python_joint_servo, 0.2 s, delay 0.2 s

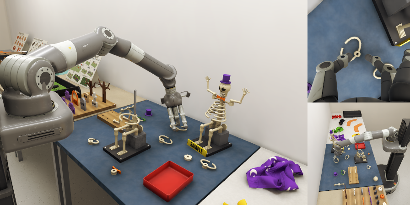R joints -37 76 -45 64 26 55 104, 788 127 67, 20 -18 -96, -53 -85 5, 36, tips 0 -31 175, 30 124 157, 0 29 178, -30 125 157. Torso joints 835. Base. Camera -13 -755 636, 54 76 -37, 82 -56 5
arm.servo_j([-0.648, 1.320, -0.788, 1.109, 0.461, 0.965, 1.810])
arm.gripper.move(0.036)
arm.move_thumb(0.000, -0.031, 0.175)
arm.move_index(0.030, 0.124, 0.157)
arm.move_middle(0.000, 0.029, 0.178)
arm.move_ring(-0.030, 0.125, 0.157)
torso.move(0.835)
base.move(0.000, 0.000, 0.000)

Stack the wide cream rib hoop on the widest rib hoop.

arm.servo_j([-0.636, 1.341, -0.770, 1.099, 0.479, 0.937, 1.807])
arm.gripper.move(0.037)
arm.move_index(0.030, 0.125, 0.157)
